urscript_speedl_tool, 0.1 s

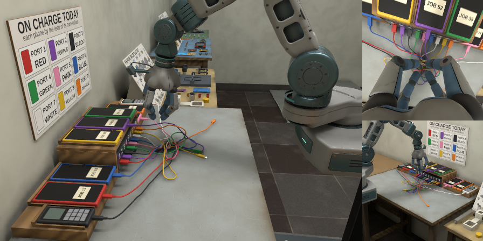R -73 382 877, -15 99 5, 57 4 82, 26, tips 0 -23 158, 23 0 158, 0 22 158, -22 0 157. Base. Camera 530, 0 42 91, 100 0 0

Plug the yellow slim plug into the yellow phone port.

speedl(in_tool([-0.140, 0.072, 0.040, -0.17, 0.16, -0.67]), a=5)
rq_move(213)
set_thumb([0.000, 0.000, 0.000])
set_index([0.000, 0.000, 0.000])
set_middle([0.000, 0.000, 0.000])
set_ring([0.000, 0.000, 0.000])
set_base([0.000, 0.000, 0.00])
